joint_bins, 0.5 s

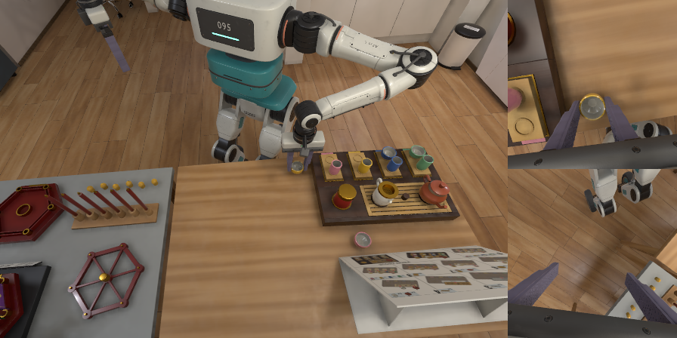R joints 132 73 -99 120 -63 110 -99, 325 -326 300, 0 0 -100, 51 86 0, 128. L joints 85 88 -105 135 -105 76 79, 287 344 31, 0 0 -100, 50 -86 0, 46. Torso joints 312. Base. Camera 793 468 783, -47 -29 -83, -48 88 -3

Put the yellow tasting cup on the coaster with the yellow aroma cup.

128 128 128 128 128 128 128 255 158 159 171 140 180 179 103 72 128 128 128 128
